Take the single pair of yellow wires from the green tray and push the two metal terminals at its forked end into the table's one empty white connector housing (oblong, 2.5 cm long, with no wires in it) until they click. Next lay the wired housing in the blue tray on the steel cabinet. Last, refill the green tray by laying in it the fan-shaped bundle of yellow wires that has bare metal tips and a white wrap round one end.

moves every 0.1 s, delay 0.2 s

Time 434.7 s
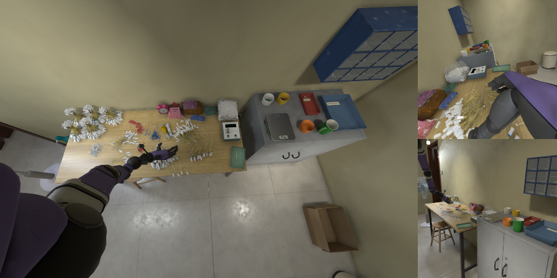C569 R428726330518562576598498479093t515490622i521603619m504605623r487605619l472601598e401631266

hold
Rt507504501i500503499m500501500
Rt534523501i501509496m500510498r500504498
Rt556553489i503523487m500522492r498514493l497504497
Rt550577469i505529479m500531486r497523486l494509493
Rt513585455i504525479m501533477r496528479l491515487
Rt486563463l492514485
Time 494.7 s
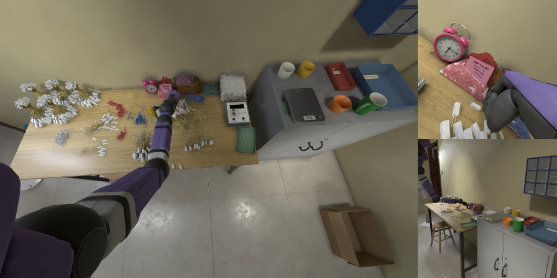C569 R440697399501595532502468595000t522545580i518550619m506537588r491532578l481532571e445640274

R500509503
R500506501
R500503500
R500503500
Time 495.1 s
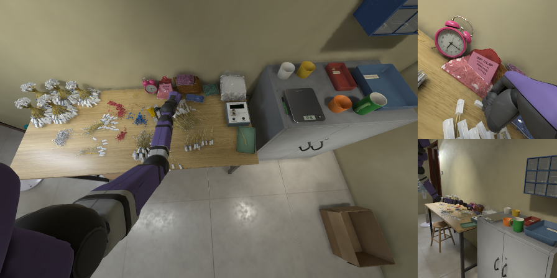C569 R440701400501595532502468595000t522545580i518550619m506537588r491532578l481532571e445638277

R500502500
hold
hold
hold
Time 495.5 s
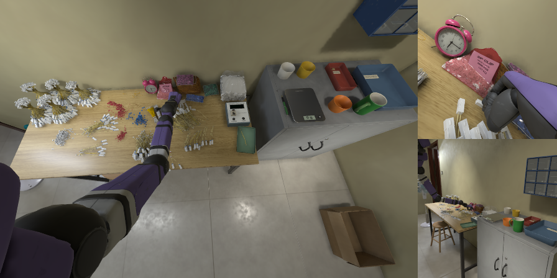C569 R440701400501595532502468595000t522545580i518550619m506537588r491532578l481532571e445638278

R500502500
R499502500i500499500
R493502500
R487502499
R483502500
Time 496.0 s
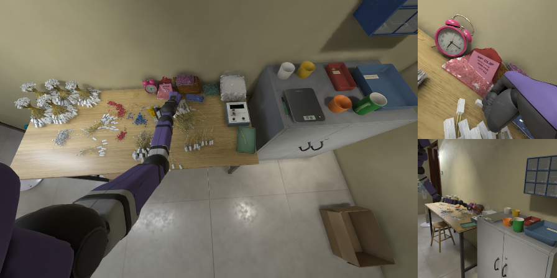C569 R440701400501595532502468595000t522545580i518550619m506537588r491532578l481532571e445638278

R483502500
R483502500
R483502499
R483502498
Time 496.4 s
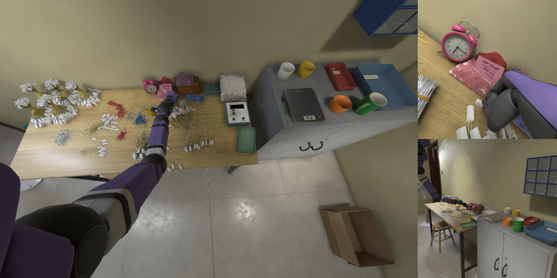C569 R434701400501595533502467595000t522545580i518550619m506537588r491532578l481532571e443638278

R483502497
R481502496
R482502495
R484502492
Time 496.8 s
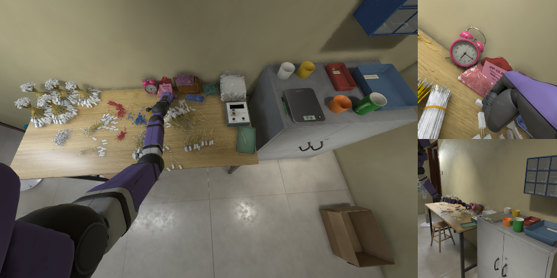C569 R427701400501595533502467595000t522545580i518550619m506537588r491532578l481532571e440637279

R487502489
R487502486
R488502487
R492502491
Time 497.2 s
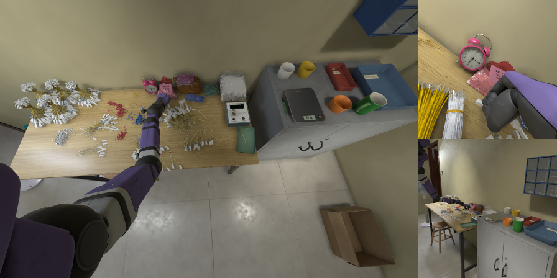C569 R421701397501595533502467595000t522545580i518550619m506537588r491532578l481532571e437638277

Ri500498499
R500500498
R500498498
R500496498i500498499
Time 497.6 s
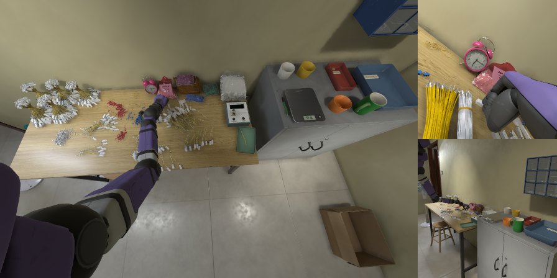C569 R419701394501595533502467595000t522545580i518550619m506537588r491532578l481532571e437640274

R500493500i500498499
R500485499495497500500i500499500
R500478498489494499500
R502473498485493499500
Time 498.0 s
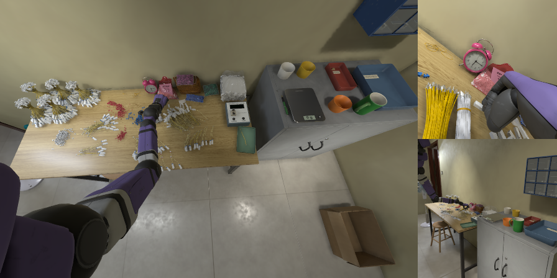C569 R419699394501595532502468595000t522545580i518547618m506537588r491532578l481532571e437640273

R501474498485494499500i500502501
R501483498490496500500
hold
hold
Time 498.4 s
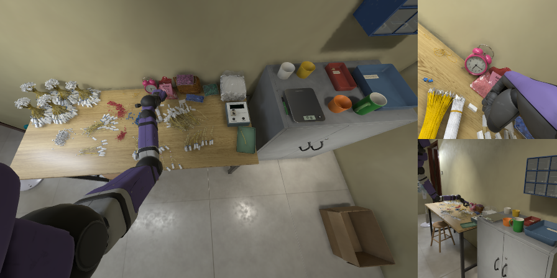C569 R419690392500599514493486599000t522545580i518549619m506537588r491532578l481532571e438639276

hold
hold
hold
hold
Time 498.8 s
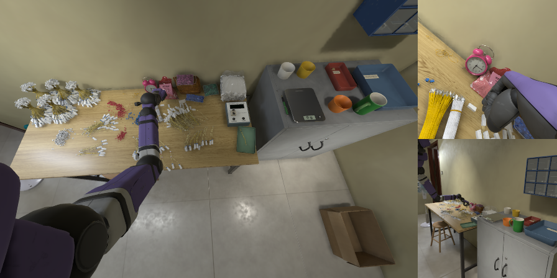C569 R419689392499599512493488599000t522545580i518550619m506537588r491532578l481532571e439638277

Rt499500506i499508502
Rt497491525i497525504
Rt494466540i497542502
Rt494449533i499543497l501500500
hold
Rt499475502
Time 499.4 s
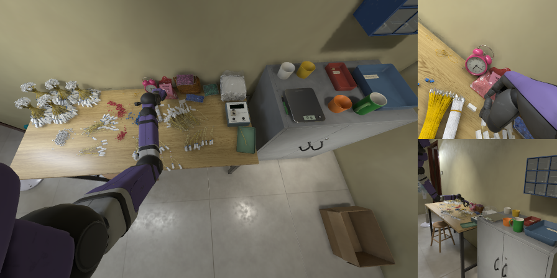C569 R419689392499599512493488599005t519536606i515575623m507537587r491532578l481532571e439638277

Rt500490499
Rl501501500
Rt500504500i500496501
Rt500513500i500489503
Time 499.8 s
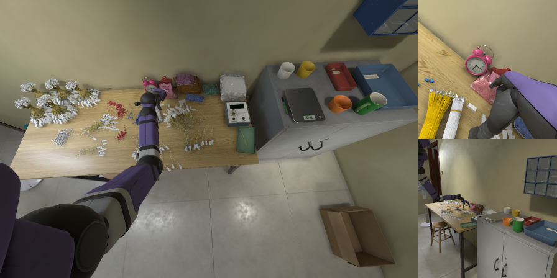C569 R419689392499599512493488599063t515492622i516603619m507537587r491532578l481532571e439638277

Ri500491503l501500500
Rt500510496i500493502
Rt500511488i499492496
Rt500510487i500489487
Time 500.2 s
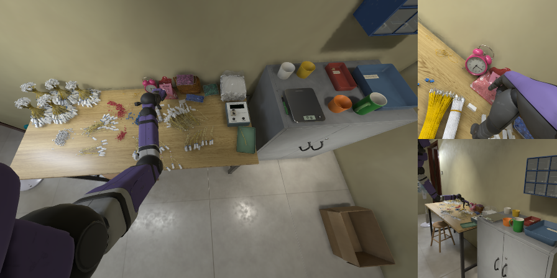C569 R419689392499599512493488599049t515501622i516594621m507537587r491532578l481532571e439638277

Rt501510489i501489484
Rt501512492i501491487
Rt501512495i501490494
Rt501511497i501490498
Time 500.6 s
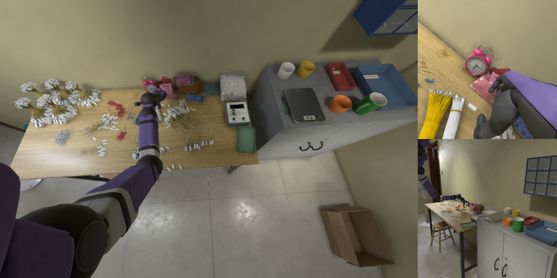C569 R419689392499599512493488599029t516515609i516581611m507537587r491532578l482532571e439638277

Rt501505499i502489499
Ri501495500
Ri500496500
hold
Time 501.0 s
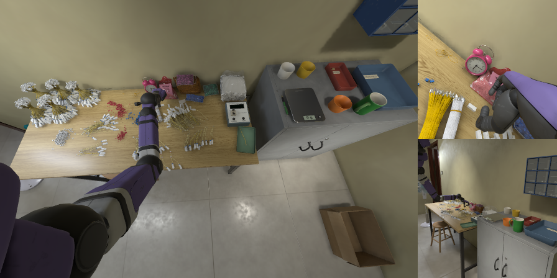C569 R419689392499599512493488599010t517528604i517569605m507537587r491532578l482532571e439638277

Rt500502500
Rt500501500i501498499m500500499
Rt500503499i501496498m500498496r500499496l501499497
Rt500500499i500499500m499500500r500499500l501500500
Rt500501501i499502501r500500501
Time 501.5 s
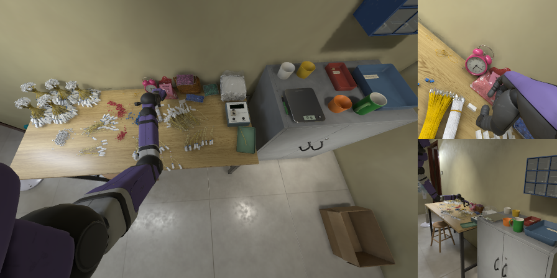C569 R419689392499599512493488599006t518529604i518565605m507537587r491532578l482532571e439638277

Rt500500501m500501502l500501502
hold
hold
R500505502497499500500
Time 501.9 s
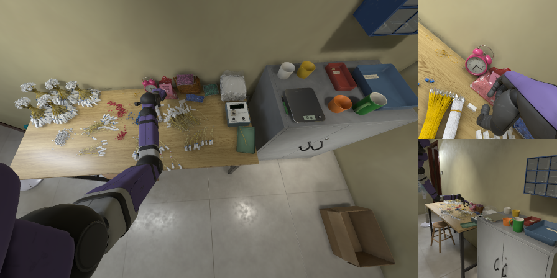C569 R419689392499599512493488599005t518531604i518565605m506536587r492531578l481532571e439638277

R500511504494499499500
R501514506492500499500
R501515504492500499500
R501515504492500500500
R501515504492500499500
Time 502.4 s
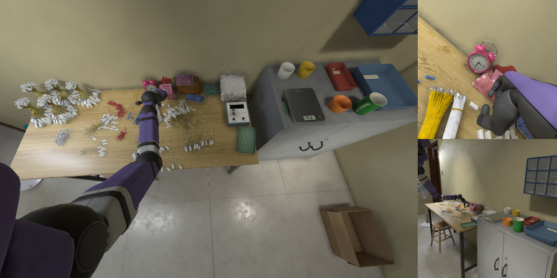C569 R419693393500600506492494600005t518531604i518565605m506536587r492532578l481532571e438636281

R501514505493500499500
R500514504493500499500
R501509502495500500500
hold
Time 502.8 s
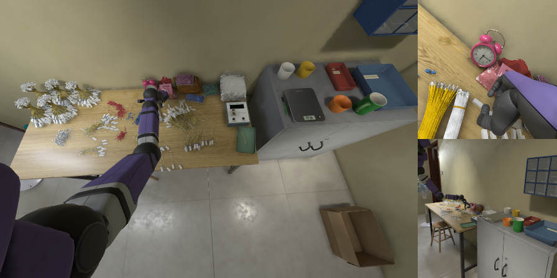C569 R419699394501600495492505600005t518531604i518565605m506536587r492532578l481532571e437631289

hold
hold
R499500501
hold
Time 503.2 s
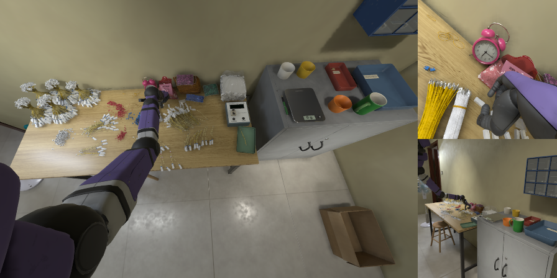C569 R419701394501600490492510599005t518531604i518565605m506536587r492532578l481532571e437629292

hold
R500504499
R500508499
R499510498
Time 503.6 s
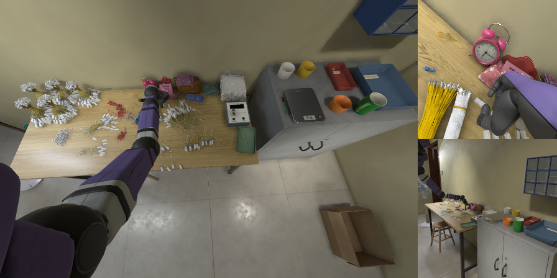C569 R419701395501600490492510599005t518531604i518565605m506536587r492532578l481532571e437628293

R499509499
R499508499
R500506500
R500504501
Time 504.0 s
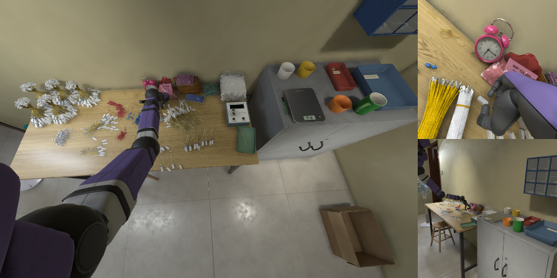C569 R419704394501600490492510599005t518531604i518565605m506536587r492532578l481532571e437628293

R500503500
R500504499
R500505499
R500505499500499500500
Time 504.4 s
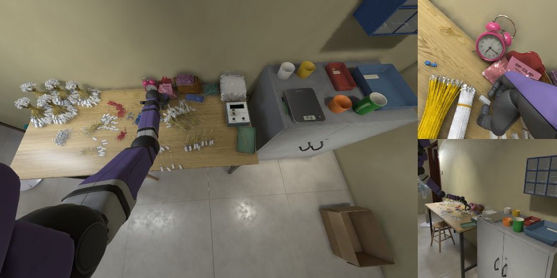C569 R419706394501600491492509599005t518531604i518564604m506536587r492532578l481532571e437627294

hold
Ri499504503
Ri499505504
hold
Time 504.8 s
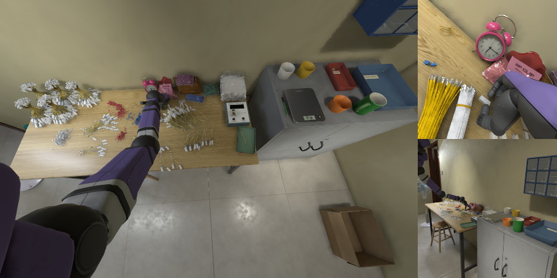C569 R419707395501600491491509599004t518531604i519562603m506536587r492532578l481532571e437627294

Rt500505500i500498502
Ri500497501
Ri500497501
Rt500503500i501496500
Rt500503500i501496500
